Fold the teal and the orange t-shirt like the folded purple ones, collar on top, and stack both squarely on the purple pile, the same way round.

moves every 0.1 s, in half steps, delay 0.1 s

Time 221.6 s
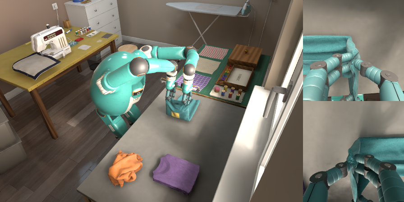C539 R521723537495599491547510587000t500493643i512509645m488508645e479635491 L545725525495599491450489414001t500508642i512490645m488490645e560676603

R498500496 B500501500
B500503500
B500504500
B500505500
B500506500
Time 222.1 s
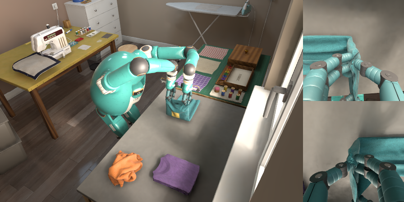C539 R521724538495599491547510587000t500493643i512509645m488508645e479635491 L546725526495599491450490414001t500508642i512490645m488490645e560676604

B500506500
B500507500
B500508500
B500509500
B500509500
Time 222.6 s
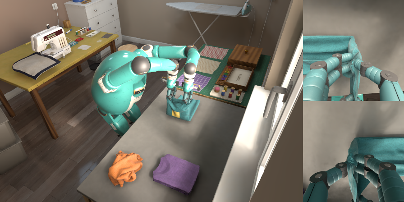C539 R523723541495599491547510587000t500492643i512509645m488508645e481635495 L548725529495599491450490414001t500508642i512490645m488490645e563676608

Lt500485493 B500509500
B500510500
B500510500
Lt500485492i500515494m500514494 B500511500
Lm500515494 B500511500
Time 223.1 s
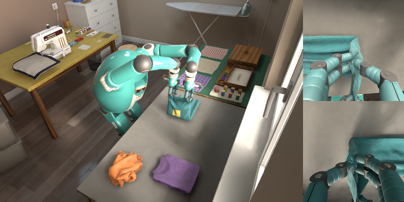C539 R526723546495599491547510587000t500493643i512509645m488508645e484635500 L550725534495599491450490414001t500508643i512490645m488490645e565676613

B500511500
Lt500484492 B500511500
B500511500
Li500515493 B500510500
Lm500515493 B500510500
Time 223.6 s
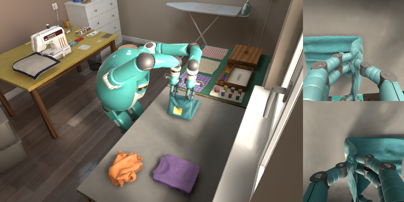C539 R529724551495599491547510587000t500492643i512509645m488508645e487635505 L553725539495599491450490414001t500508643i512490646m488490646e568676618

B500510500
B500510500
B500509500
B500509500
B500508500
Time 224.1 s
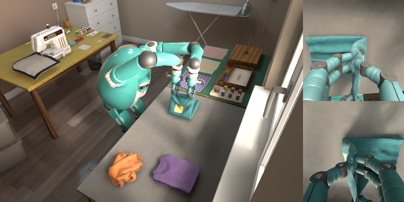C539 R531724555495599491547510587000t500492643i512509645m488508645e489635509 L556725543495599491450490414001t500508643i512490646m488490646e570676621

B500507500
B500507500
B500506500
B500505500
B500504500
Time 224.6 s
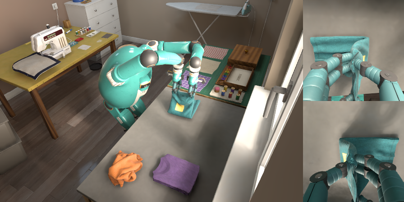C539 R533724559495599491547510587000t500492643i512509645m488508645e491635513 L558725547495599491450490414001t500508643i512490646m488490646e573676625

B500503500
B500502500
hold
hold
hold
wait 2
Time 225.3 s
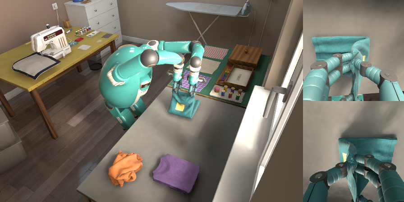C539 R534724559495599491547510587000t500492643i512509645m488508645e492635513 L558725547495599491450490414001t500508643i512490646m488490646e573676626

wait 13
R504504510498498502500 L504504508498500502500
R510508520496498504500 L510508518494500502500
R516514530492496506500 L518514530492500504500
R521520538490496506500 L522520536490500506500
R521524540488494508500 L522524536488500508500
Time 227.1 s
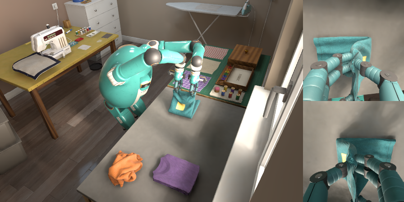C539 R537726565491599486545517588000t500492643i512509645m488508645e498637522 L561728553492599486450484415001t500508643i512490646m488490646e576679635

R519524538488494508500 L520524536488500508500
R518526536490494508500 L520526534488500508500
R518528534490494506500 L520526532488500508500
R518530532490494506500 L518530532488500506500
R516530530488496508500 L516530530488500506500
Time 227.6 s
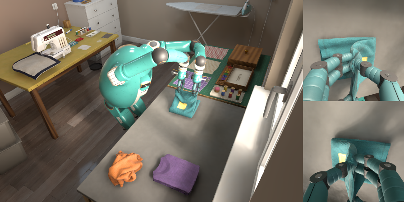C539 R542734575485596475538529588000t500492643i512509645m488508645e508645537 L566735562485596474452471417001t500508643i512490646m488491646e577685651

R514532530488496508500 L516532528488500508500
R514534528488496508500 L516534526488500508500
R514538526488496508500 L514538526488500508500
R514540526488496508500 L514540524488500508500
R512542524490496508500 L512542522488500506500
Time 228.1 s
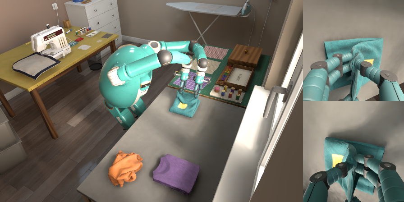C539 R545743582479591464532542585000t500492643i512509645m488508645e514657553 L570745569479591464454458422001t500509643i512490646m488491646e576692664

R510542522490498508500 L512542520488500506500
R508536516490498506500 L510534516490500506500
R506526512492498504500 L508526512492500504500
R504512506 L502514506
R500504502
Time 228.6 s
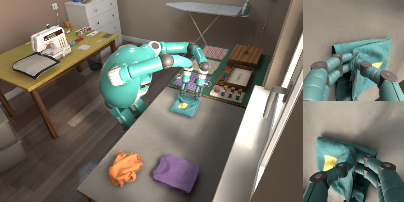C539 R547751586475587457528549582000t500492643i512509645m488508645e515667562 L572753572475587457456450425001t500509643i512490645m488491646e574697671

hold
hold
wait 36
R502502498 L502502498
R502504496 L504504494
R502506496 L504506492
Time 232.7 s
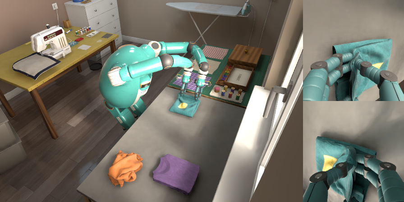C539 R547751585475587457528549582000t500492643i512509645m488508645e516668562 L572753572475587457456450425001t500509643i512490645m488491645e574697671

R502504496 L504504492
R502502498
hold
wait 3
R502500502502500500500t500511495i500490496m500491496 L502500502502500500500t500485492i500514494m500513494
R502500504504500498500t500509496i500491497m500492497 L502500504504500498500t500494497i500506497m500505497
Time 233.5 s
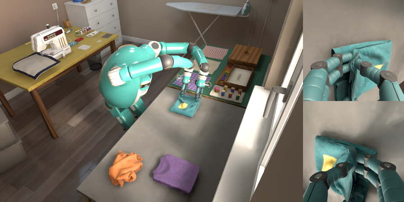C539 R548752585475587457528549582000t500492643i512509645m488508645e516669562 L572754571475587457456450425001t500509643i512490645m488491645e574698670

R502498504504500498500t500505498i500495498m500496499 L502498504504500498500t500504501i500498500m500497500
R502496504504500498500t500497501i500502500m500503501 L504498504504500498500t500508502i500493501m500493501
R502498504504500498500t500489502i500509501m500510501 L504498504504500498500t500512502i500490501m500490501
R504498504504500498500t500491502i500507501m500508501 L502498504504500498500t500510502i500493501m500493501
R504498504504500498500t500487502i500511501m500512501 L502498504504500498500t500509500i500493500m500493500
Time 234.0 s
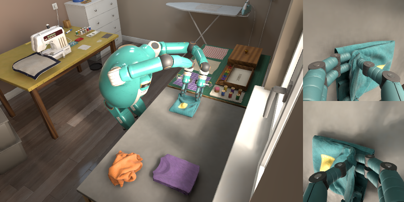C539 R548752586476588460529546584006t500488644i512512646m488511646e516667561 L573753572477589460455454424014t500516645i512485646m488485646e574697669

R502498504504500496500t500495501i500505501m500505501 L502498504504500498500t500504500i500496500m500496500
R502500504504500496500t500492500i500509500m500509500 L502498504504500498500t500505500i500494500m500494500
R502498504504500498500t500497500i500503500m500503500 L502498504504500496500
R502498504504500498500t500492500i500508500m500508500 L502498504504500496500t500506500i500493500m500493500
R502498504504500498500i500506500 L502498504504500498500
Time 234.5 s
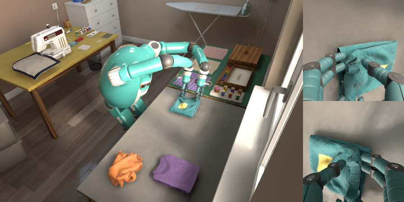C539 R549751587478590463530542586031t500476646i512523647m488523647e516666559 L574753573479590463454457422032t500526646i512476647m488476647e575696668

hold
hold
hold
hold
hold
R500502500506500496500 L500502500506500496500
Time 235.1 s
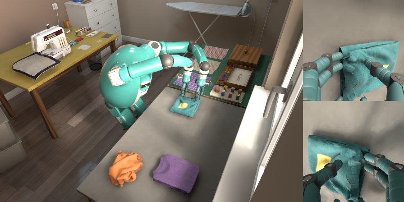C539 R549751588479591465531540586042t500470646i512529647m488529647e516666559 L574752574479591465454459421042t500530646i512471647m488471647e575695668

R500502502512500494500 L498502500512500494500
R498504502518500490500 L496504498518500490500e506486472
R496506500522500486500 L498506498522500486500
R496508500524500484500 L498508498524500486500
R496510500524500486500 L498512498524500486500
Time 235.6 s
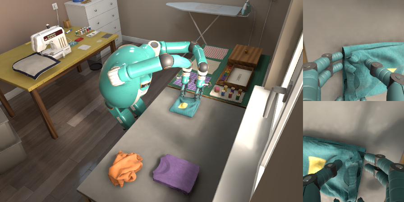C539 R549753588489597480534522592042t500470646i512529647m488529647e515660548 L574754574488597481451478416042t500530646i512471647m488471647e576692660

R496512500516500492500 L498514498516500490500
R498516500 L498514498
R500520502502500500500 L500518500
R500520500 L500522500
R500518498 L500520500
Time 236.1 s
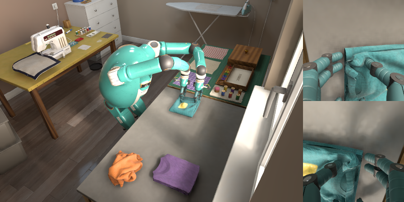C539 R549757588493599488534514593042t500470646i512529647m488529647e515661544 L574759574493599488450486415042t500530646i512471647m488471647e577694655

R500514498 L500514500
R500508500
hold
Rm500501500 L500502500
Lt500501500
hold
Rt500500499
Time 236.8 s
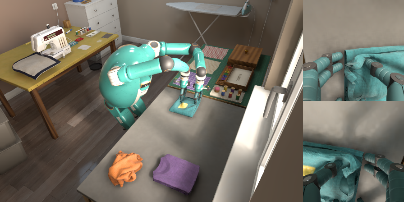C539 R549759588493599488534514593042t500470646i512529647m488528646e515662544 L574760574493599488450486415042t500530645i512471647m488471646e577695656

hold
hold
Rm500502501 L500504498
L500506498
hold
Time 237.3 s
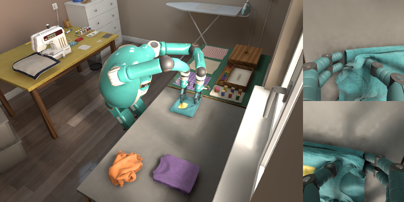C539 R549759588493599488534514593042t500470645i512529647m488528647e515662544 L574760574493599488450486415042t500530645i512471646m488471646e577695655

Rt500500501
L500506500500500500500m500499501
Rm500503500
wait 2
R498504498t500503500i500497500m500499501 L500506498t500498501i500502501m500501501
R498504498498500502500t500504499i500497499m500498500 L498506496498500502500t500497500i500502500m500502500
R498504496t500511497i500491498m500492499 L498508496496500502500t500489497i500508498m500508498
R498506496496498502500t500519494i500485496m500484496 L498508496496500502500t500486495i500511497m500512497
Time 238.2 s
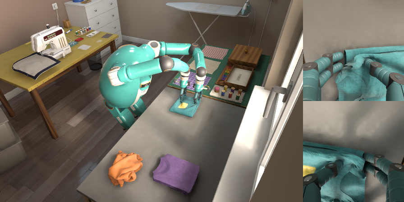C539 R548759588493599487534514593035t500474645i512526646m488527646e515662544 L573761573492599487450485415036t500527645i512474646m488473646e577695655

R498504496t500522492i500483495m500482495 Lt500481493i500515496m500515496
R498502498498500502500t500518494i500486496m500485496 L500504498498500502500t500482493i500515496m500515496
R498502498498500504500t500512496i500489497m500489497 L500504498496500502500t500486495i500512497m500512497
Rt500509498i500491498m500492499 L498502496t500490498i500509498m500510498
R498502498496500502500t500509497i500490498m500492499 L498502498498500502500t500491498i500508498m500508498
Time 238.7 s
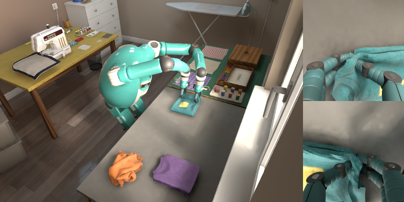C539 R548759587491598485533517593003t500492640i512512643m488511643e516663545 L573761573491598484450482415002t500509639i512489643m488489642e576696656

R498502496t500510496i500489497m500491498 L498502498498500502500i500508498m500508498
R498504496498498502500t500511495i500488496m500490497 L498504498t500490496i500510497m500510497
R498504496498498502500t500512495i500488496 L498504496498500502500
R498506498496500502500t500513495m500490497 L498504496496500502500t500489496i500511497m500510497
R498506498496500502500i500488495m500489496 L498504496i500511496m500511496
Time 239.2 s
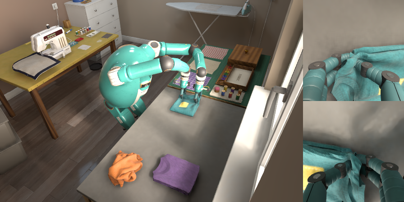C539 R548759587490598483533520592002t500492641i512511645m488510644e516663546 L573761572490598483450480416001t500508641i512489644m488490643e576696657

R498506496t500513494i500487495 L498506496498500502500t500488495
R496506496498498502500m500488496 L498506494498500502500i500512495m500512496
R496506496t500514494 L498506496
Rt500514493i500486494 Lt500488494
hold
Lt500487494i500513495m500512495
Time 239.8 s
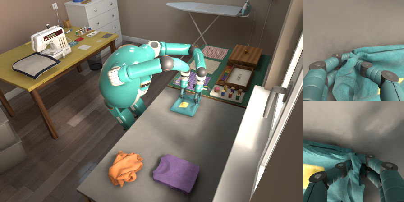C539 R547759586489598481532522592002t500492642i512511645m488510644e516663547 L572761572489597481451478416001t500508642i512490645m488490645e576697657

hold
hold
Lm500513495
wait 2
R498502496 L498502498
R498496494 L498496496
R496490494m500487495 L498490496
R496484494t500515493 L496482494
R498478496 L496478494t500486493i500513494
R498476496i500486494 L498476494m500513495
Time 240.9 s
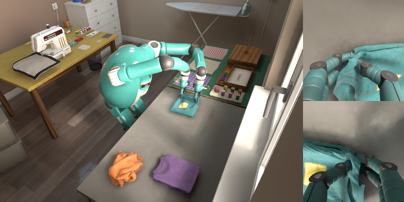C539 R547756585489597481532522592001t500492643i512510645m488510645e515661546 L572758571489598481451478416000t500508642i512490645m488491645e576696657

R498478496 L498478496
R498480496m500486494 L498478496
R498480496t500516492 L498478496
R498480496i500486494 L498480496e502484496
R498482496 L498484496
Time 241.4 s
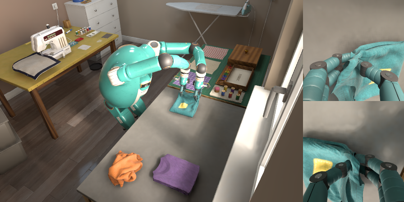C539 R546750584489598481532522592001t500492643i512510645m488510645e513657544 L571752569489597481451478416000t500508642i512490645m488491645e577692655

R498488496i500485494 L498488498
R498494498 L498492498
hold
Rm500485494
hold
hold
Rt500517491
Ri500485493
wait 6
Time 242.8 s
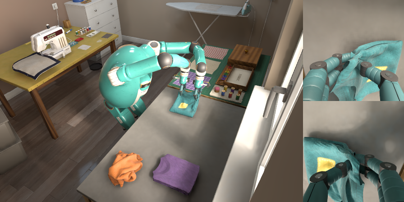C539 R546748584489597481532522592001t500492643i512510646m488510646e513655543 L571750569489597481451478416000t500508642i512490645m488491645e577691655

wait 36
R498488496 L498488496
R494474492 L494476490
R490460484498498502500 L490462482498500500500
R488454478 L486452478
R486450476500498502500 L484448476498500502500
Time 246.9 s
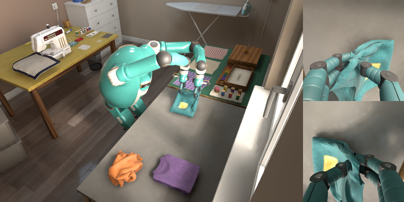C539 R544741580488597480530523592001t500492643i512510646m488510646e510650540 L569743566489597480451477416000t500508642i512490645m488491645e577688652

R484452476500496502500 L484450474
R484454472498496502500 L484454474498498502500t500485493
R484454470498494502500 L484454474
R480454468498492502500 L482454470500494500500i500514494
R478456464498492502500 L480456466500490500500m500513494
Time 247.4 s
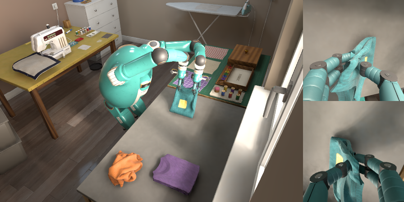C539 R540729574488597479526524594001t500492643i512510646m488510646e506643533 L565731559488597479452476416000t500508643i512490645m488491645e577684647

R477458462498492502500 L480458464498490502500t500485492
R477458460498490502500 L482458468498490502500
R481462462498490500500 L484462472498490500500
R482464464498490500500 L486464478498490500500
R486466466498486502500 L492466488498486500500
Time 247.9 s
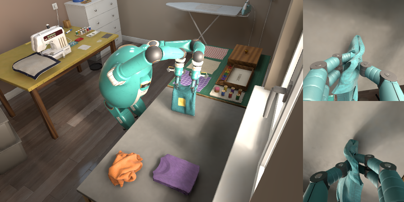C539 R534717562490597476517525595001t500492643i512510646m488510646e496634522 L560719550490597476462474411000t500508643i512490645m488491645e576677637

R492468470498482502500 L498468496498480500500
R496470472496478500500 L502470502496474500500
R498472474496476498500 L504472504496472502500e498476510
R500474474496476500500e476484486 L504472504496472502500i500514494
R502474472496476500500e480490484 L504474504496472500500
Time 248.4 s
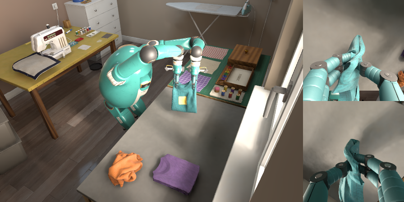C539 R533710555495596473500527596001t500492643i512510645m488510646e491632517 L560712550495596472480472406000t500508643i512490645m488491645e575673638

R506474474496474498500e486502474 L508474504496470500500
R508476476496474498500e490510470 L508476504496470500500i500514494m500514494
R508478474496476500500e490508474 L508478504496472500500
R508480474496476500500 L508480504496472500500
R510482478496476498500 L510482504496472502500t500484492
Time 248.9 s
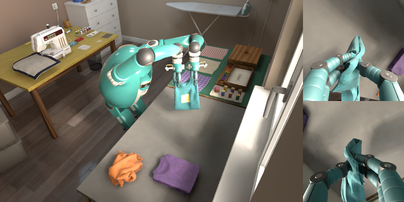C539 R534703548503595469478531593000t500492643i512510645m488510646e487632511 L563705551503595468506468405000t500508643i512491645m488492645e575668640

R512484478496476498500 L510486504496472502500i500514494
R512486478496476498500 L510486502496470500500
R512490476496476498500 L508488500498470500500
R514492476496474498500 L508490500498472498500
R516492476498474498500 L508492500498472498500
